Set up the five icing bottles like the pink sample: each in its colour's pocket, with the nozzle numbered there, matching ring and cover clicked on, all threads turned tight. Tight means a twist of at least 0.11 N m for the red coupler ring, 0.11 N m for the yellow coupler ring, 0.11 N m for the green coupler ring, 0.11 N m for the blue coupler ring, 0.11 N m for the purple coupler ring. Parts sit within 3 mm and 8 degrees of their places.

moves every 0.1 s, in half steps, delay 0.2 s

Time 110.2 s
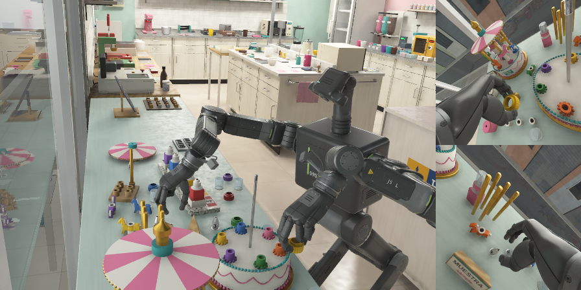C521 R475659528499600500410500457036t515521624i524572625m506572625r490540566l479539560e501615618 L554637454499600500584500554032t515478625i524432625m507431625r490457556l478458551e648619462

hold
R503516500 L475486498
R502534499 L442474493
R498544501 L407460488
R497538503 L395456486499500498500
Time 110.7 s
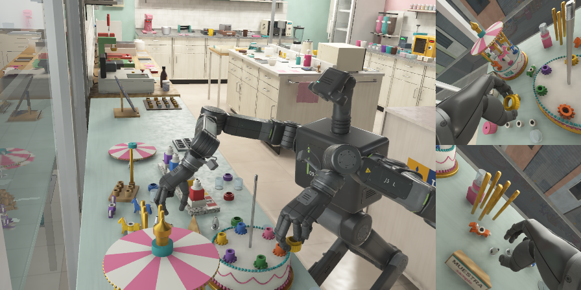C521 R476661528499600500410499457036t515521624i524572625m506572625r490540566l479539560e501615619 L551636454499600500584500554032t515478625i524432625m507431625r490457556l478458551e646619463

R500522503 L406458487
R503506503500498500500 L431468492
L465480495
hold
hold
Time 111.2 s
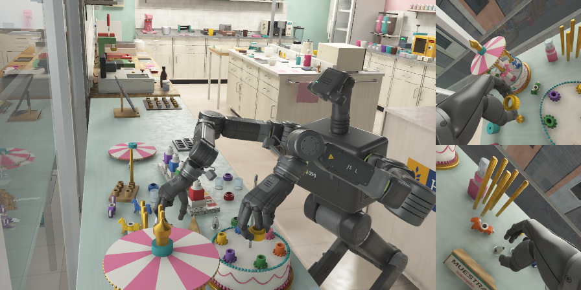C521 R475668528500600500410500457036t515521624i524572625m506572625r490540566l479539560e500619618 L530628450501600500584499554032t515478625i524432625m507431625r490457556l478458551e623612467

hold
hold
hold
R497502503
R493508504t500503500i500497500m500498500
R493520504t500504500i500498500m500499500r500500499l500500499
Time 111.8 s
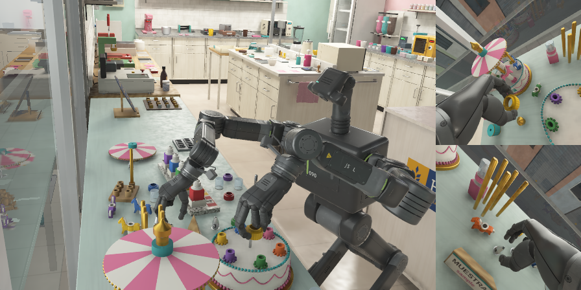C521 R475668528500600500410500456036t515521624i524572625m506572625r490540566l479539560e500619618 L529627450500600500584500554032t515478625i524432625m507431625r490457556l478458551e621612467

R497532503t500502500i500498500m500499500 Lt502486497i498506499
R500542503t500501500i500499500
R501544502t500506499i500496500m500497500r500500499e499518498
R503536503t500504500i500495500m500496500r500500501
R501522502t500504500i500495500m500496500r500500501l500500501
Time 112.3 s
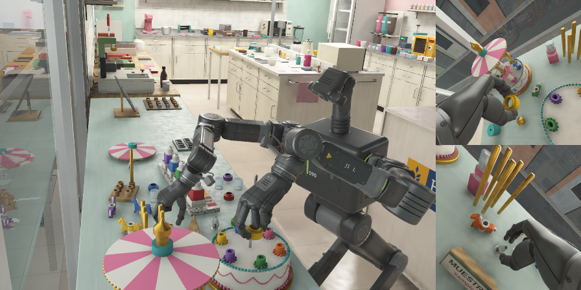C521 R474674528500600500410500456031t515524624i524570625m506571625r490540565l478539559e500622618 L529627450500600500584500554032t516478625i524431625m507431625r490457556l478458551e621612467

Rt500503500i500495500m500496500
Rt500503500i500495500m500496500
R501498502t500503500i500495500m500495500
Rt500499500i500499500m500495500
Rm500495500
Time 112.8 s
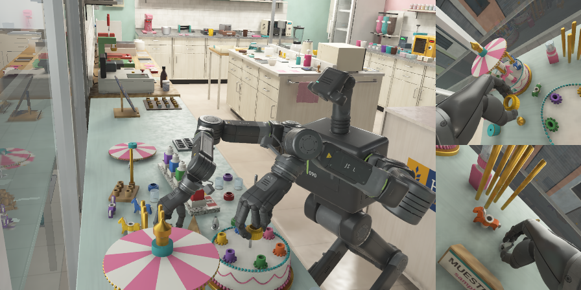C521 R474679528500600500410500456019t515530624i524563626m506565625r490540566l478539560e500624618 L529627450500600500584500554032t516478625i523431625m506431625r490457556l478458551e621612467

R503494503t500499500m500498500
R503468503t500507499i499496499m500499499r500500499l501500499
R504438507t501512497i499493498m500498498r500500497l501500497
R511414530t500508498i500496499m500499499 Lt500486497
R521408560500502500500t501508498i500495499m500497499r500500497l501500497e498456554
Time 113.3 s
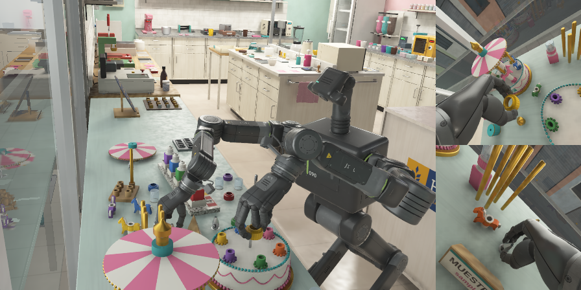C521 R474678528500600500410500456016t515529624i524561626m506560625r490540566l478539560e500624618 L529628450500600500584500554032t516478625i523431625m506431625r490457556l478458551e621612467

R531416591t501509498r500500497e498456582 Le503492500
R539426610t501510497i498494498m500495498r500500497l500500498e501464598 L501496504
R544432619500502500500t501511497i498493498r500500497l500500498e505474607
R544438619t502513496i498492497m499494497r500500497l500500498e514478608
R543446618l500501498
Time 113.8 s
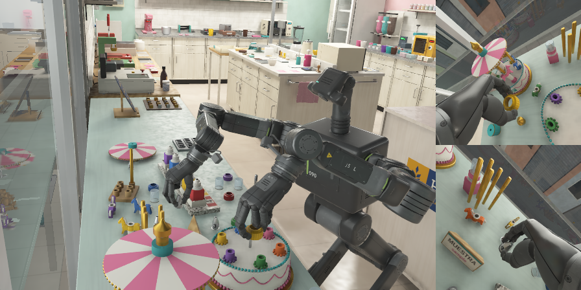C521 R480658543499600500410499457014t515531624i524560626m506561625r490540561l479539556e500614634 L529627450500600500584500554032t515478625i523431625m506431625r490457556l478458551e622611467

R542458613502502499500r500501498l500501498
R535480596m500495498l500501498
R525498568r500501498
R514508535
hold
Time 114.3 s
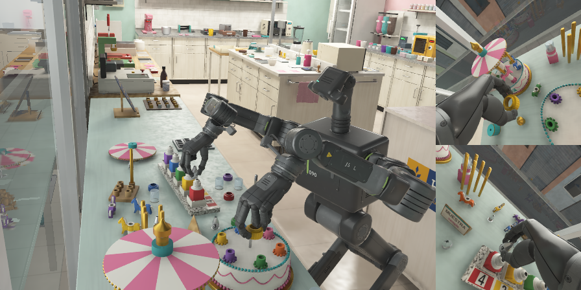C521 R490647570499600499409499459014t515531624i524560625m506560624r490541558l479540552e504612659 L529627450500600500584500554032t515478625i523431625m506431625r490457556l478458551e622610467

Rr499502499l500501499
hold
hold
hold
R503506500 Lt499487497
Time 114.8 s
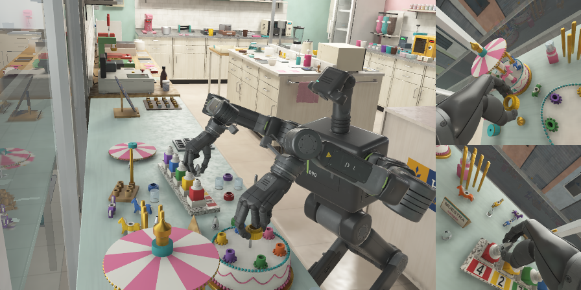C521 R491648575500600500409500459014t515531624i524560625m506560624r490543556l478542551e505613663 L529627450500600500584500554032t515478625i523431625m506431625r490457556l478458551e622610467

R503514500
R503520500
R503518500
R503516500
R501514502t501510497i499494498m500496499 Lt502486497
R501508502t500503499i500498499m500499499
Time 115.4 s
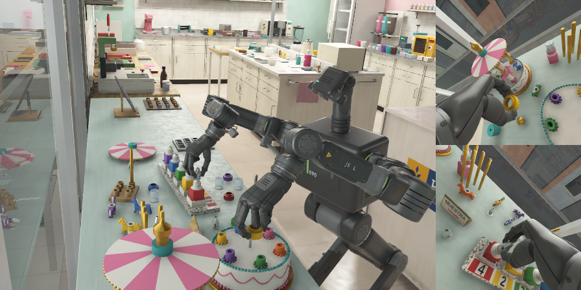C521 R491651575500600500409500459014t515531624i524560625m506560624r490543556l478542551e505614663 L529627450500600500584500554032t514478624i523431625m506431625r490457556l478458551e622610467

R501504502t500499500i500501500m500501500
Rt500499500i500501500m500501500
R503494500t500498500i500502500m500502500
R503466500t500498500i500502500m500502500
R498438504t500495500i500507500m500506500r500499501l500499501e506472495
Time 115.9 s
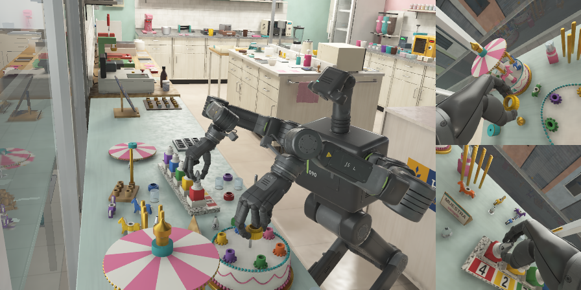C521 R491654575500600500409500459017t515530624i524562625m506562625r490543556l478542551e505615663 L529627450500600500584500554032t515478625i523431625m506431625r490457556l478458551e622610467

R482424522500502500500t500492500i500511500m500510500r500497503e511474514
R459434547500506500500t500499500i500503500m500503500r500498506l501498505e517488533
R432468574500508500500t500496500i500504500m500505500l501499504e521514557
R413506592500510500500r500500503e526532569
R405532602500510500500r500500502l500500502
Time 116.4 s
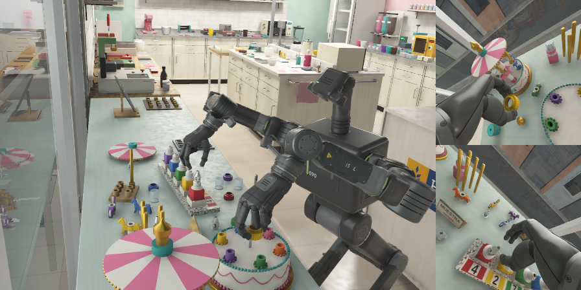C521 R488641578500600500408500460032t515523624i524571625m506570625r490540559l478540553e506611666 L529627450500600500584500554032t515478625i523431625m506431625r490457556l478458551e622611467

R403534603500510500500r500500502
R406534603500510500500r500500502l500500502
R407532600501510502500r500500502
R407532600500510503500r500500502l501500502
R407532600500510503500r500500502
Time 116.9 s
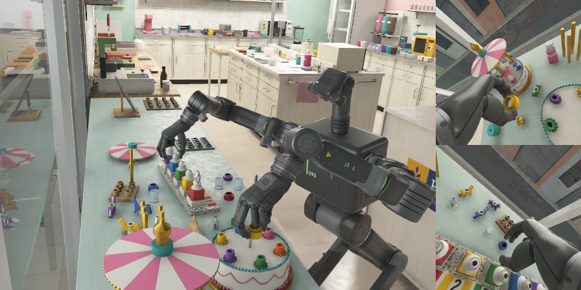C521 R465647603501600500405501468037t514521624i524573625m506573625r490540564l478540557e514621682 L529627451500600500584500554032t515478625i523431625m506431625r490457556l478458551e622611467

R407532600498510501500e515512521
R405532602500510500500i500499500m500501500l500500501e507506512
R405532602501510502500m500499500e500502503
R408534599501510502500t500501500
R408530596500510503500
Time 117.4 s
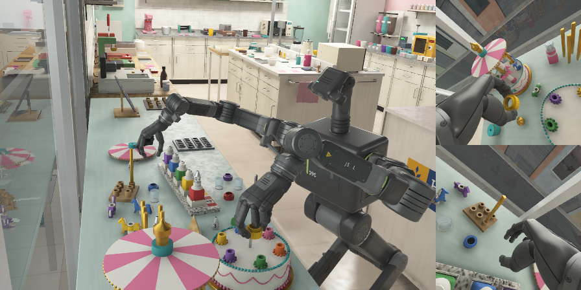C521 R441655628501600499403501476037t515521624i524573625m506573625r490540566l479539559e518625689 L529627451500600500584500554032t515478625i523431625m506431625r490457556l478458551e622610468

R415530588500510503500i500501500
R435532569501508502500
R457534546501506502500
R481520518
R495506504
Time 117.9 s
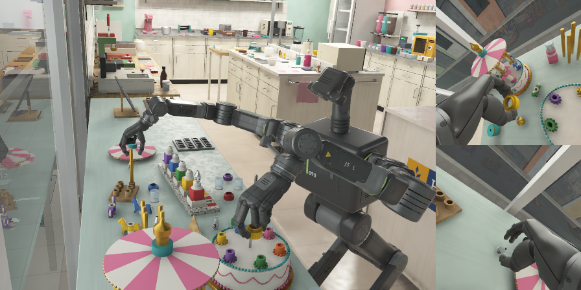C521 R419665651501600500401501484036t515521624i524573626m506572625r490540566l479539560e515627685 L529627451500600500584500554032t515478625i523431625m506431625r490457556l478458551e622611467

hold
hold
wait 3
R503496495
hold
R505496496
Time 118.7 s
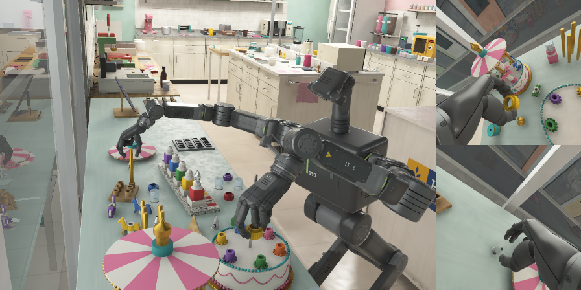C521 R416668654500600500401500485036t515521624i524573626m506572625r490540566l479539560e514627684 L529627451500600500584500554032t515478625i523431625m506431625r490457556l478458551e622611467

hold
hold
hold
R503516500i500499500m500501500
R504534502t501505500i500497500m500499500r500500499l500500499
R504548502t500502500r501500500l500499500
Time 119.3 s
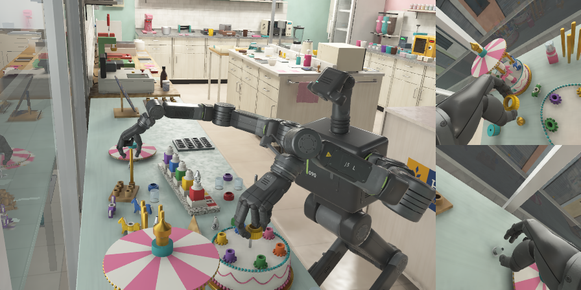C521 R417668653500600500401500485036t515521624i524573626m506572625r490540566l479539560e514627684 L529627451500600500584500554032t515478625i523431625m506431625r490457556l478458551e622611467

R503544500t500504500i500495500m500496501r501500500
R503534500t500504500i500495500m500496501r500500501
R503520500i500494500m500496500r499500500
R503508500t500503500i500494500m500494500
Rt500503500i500494500m500495500
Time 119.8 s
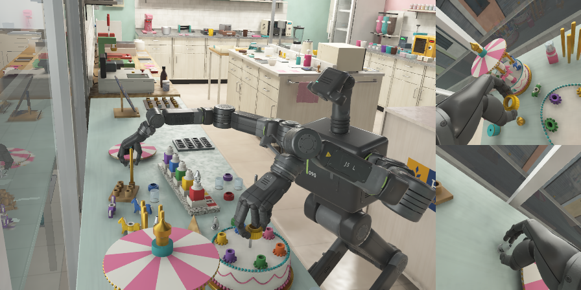C521 R417678653500600500401500485027t515526624i524567626m506569626r491540566l478539560e514630685 L529627451500600500584500554032t515478625i523431625m506431625r490457556l478458551e622611467

Rt500503500i500494500m500495500
Rt500504500i500494500m500494500
Rt500499500i500499500m500495500
R503492497m500494500
R509466492t501506499i499495499m500499499l501501500
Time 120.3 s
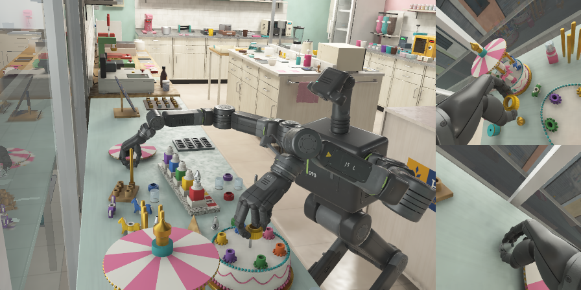C521 R417679654500600500401500485016t515529625i524560626m506561626r490540566l478538560e515630685 L529627451500600500584500554032t515478625i523431625m506431625r490457556l478458551e622611467

R522436482500498500500t501513497i499492498m500498498r500500498l501501498e508480509
R548414461500494500500t501514497m500498498r500500497
R574410439500492500500i498493498m500495498r500500497l501500497
R590422421500490500500t502513497i498492498r500500497
R601434412500490500500t502514496i498491497m500494497r500500497l501500498
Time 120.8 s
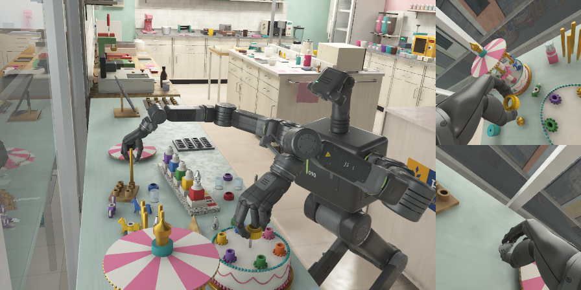C521 R421670650500600500401500484014t514530624i525558626m506560625r490540564l479539558e516627687 L529627451500600500584500554032t515478625i523431625m506431625r490457556l478458551e622611467

R605448408500490500500t502515495i498490496m500493497r500500497l500500498
R607454407499490498500t502516495r500500497l500500498
R609456405500488497500r500501497l500500498
R609456403500488497500r500501497l500501498
R607462404500488497500e483478480 Le499500498
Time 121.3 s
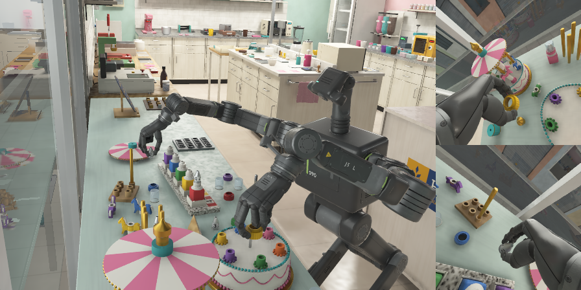C521 R444655629499600500403499476013t514530624i525558626m506559625r490540560l479539554e520627691 L529627451500600500584500554032t515478625i523431625m506431625r490457556l478458551e622611467

R609468403499488498500e481474474
R610480404499488498500t503516496r500501499l500501499e478474467
R608494408500488500500e473480460
R587504426502490499500e475482464
R560506448t503516495r500501499l500501499
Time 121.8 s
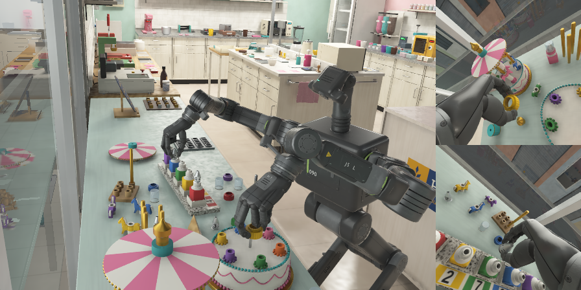C521 R470646606499600500406499466013t514530624i525558626m507559625r490541557l478541552e517622686 L529627451500600500584500554032t515478625i523431625m506431625r490457556l478458551e621611467

R531504475499496498500
R514502491499498498500 Lt503486497i500506499m499507498
hold
hold
hold
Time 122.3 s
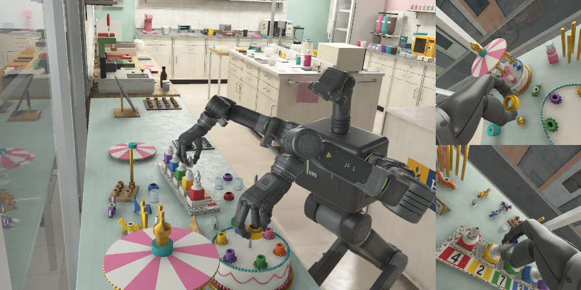C521 R483648594500600500408500461013t515530625i525558626m507559625r490542556l478542551e513619680 L529627450500600500584500554032t515478625i524431626m506431625r490457556l478458551e621611467

Lt500487497
hold
R501498502
hold
hold
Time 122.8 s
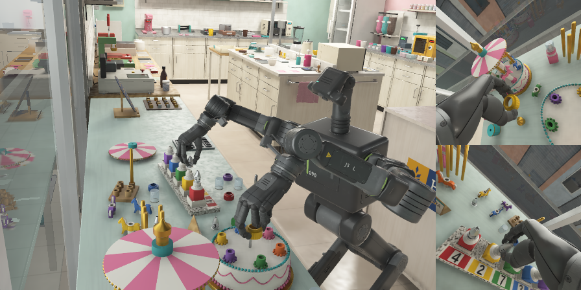C521 R483648594500600500408500462013t515530624i525558626m507559625r490542556l478542551e513619680 L529627450500600500584500554032t516477624i524431626m506431625r490457556l478458551e621611467

hold
R500506500
R498514501 Lt499487497i499506498
R500520500
R501518502
R503516500
R503512500t502512497i498492498m499495498r500501500
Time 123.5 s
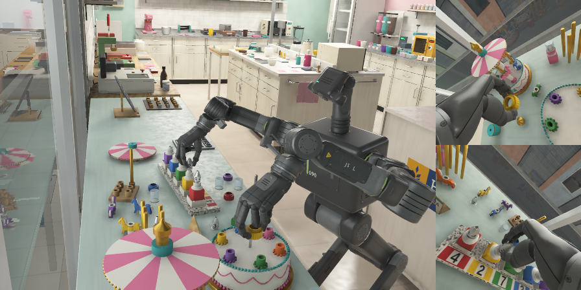C521 R483650594500600500408500462013t515530624i525558626m507559625r490542556l478542551e513620681 L529627450500600500584500554032t515478624i524431625m506431625r490457556l478458551e621611467

R503508500t501504499i499497499m500498499
Rt500499500i500501500m500501500r500499500
R503500500t500499500r500499500
R503494500t500499500i500502500m500502500
R503470500t500498500i500502500m500503500
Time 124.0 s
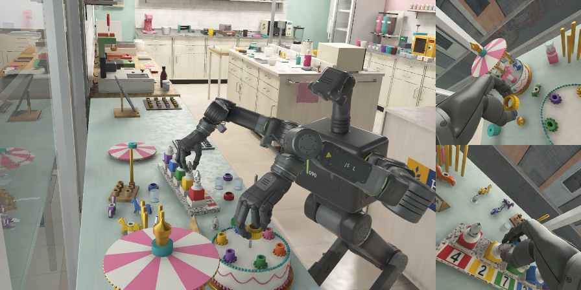C521 R483654594500600500408500462015t515529625i525559626m506560625r490543556l478542551e513621681 L529627450500600500584500554032t515478624i524431625m506431625r490457556l478458551e621611467

R499440496500498500500
R490426475500490500500t500494500i500510500m500507500r500499502l500499501
R478430445500480500500t500499500i499504499m500502500r500499506l501498505e476464449
R462456412500468500500t500495500i499507499m500506500r500499505l500499504e468466430
R450482389498460501500t500496500i499506500m500506500l501498504e464476416
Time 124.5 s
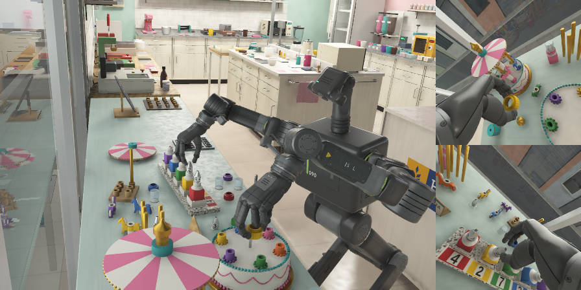C521 R482645593500600500409500459023t515526625i525564626m506564625r490542557l478542551e512618679 L529627451500600500584500554032t515478624i524431625m506431625r490457556l478458551e621611467

R446500381498456501500t500497500i500506500r500500502l501498503
R450506386498456501500t500501500i500501500m500501500l501499504
R462514412498466501500t501500500i500500499m500501500r500500502
R476522442498478501500r499500502
R490516475i500501500
